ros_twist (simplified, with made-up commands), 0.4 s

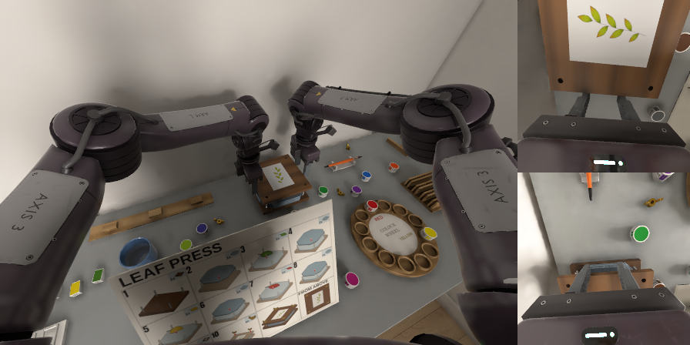R 631 -194 82, 2 -7 -100, -95 -31 0, 50. L 569 -4 73, 0 -2 -100, -95 -32 0, 50. Base. Camera 137 -6 606, 67 -4 -74, -6 -100 0

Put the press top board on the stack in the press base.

right_twist: {linear: {x: 0.000, y: -0.002, z: -0.013}, angular: {x: 0.00, y: 0.00, z: 0.00}}
right_gripper: {position: 0.050}
left_twist: {linear: {x: -0.001, y: -0.001, z: -0.012}, angular: {x: 0.00, y: 0.00, z: 0.00}}
left_gripper: {position: 0.050}
cmd_vel: {linear: {x: 0.000, y: 0.000}, angular: {z: 0.000}}
